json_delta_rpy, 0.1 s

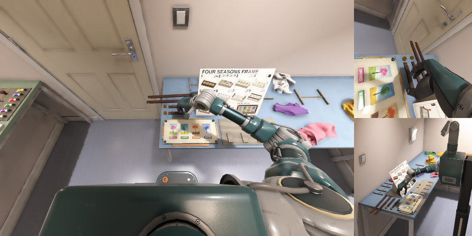R 474 -44 889, -3 -4 -100, 68 73 -5, 31, tips 14 24 124, 24 70 125, 6 70 126, -10 40 66, -21 39 60. Base. Head 0 62. Camera 118 -4 1496, 47 0 -88, 0 -100 0

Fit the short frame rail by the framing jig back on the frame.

{"arm": {"position": {"x": 8.9, "y": 3.0, "z": -3.6}, "rotation": {"roll": 0.4, "pitch": -0.4, "yaw": -7.0}}}
